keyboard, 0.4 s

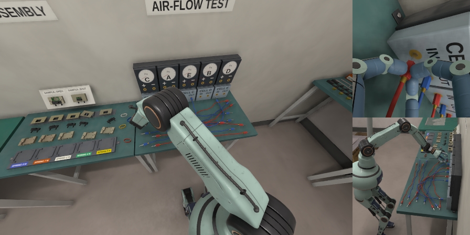R -205 644 577, -1 48 88, 78 -55 31, 9, tips 0 -14 132, 6 4 130, -13 9 133. Base. Head -10 54. Camera 693, 0 81 59, 100 0 0

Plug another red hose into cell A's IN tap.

> a1 r1 w4 i4 q2 x9 thumb 0 2 -1 index -2 -1 -1 middle 4 -3 -3
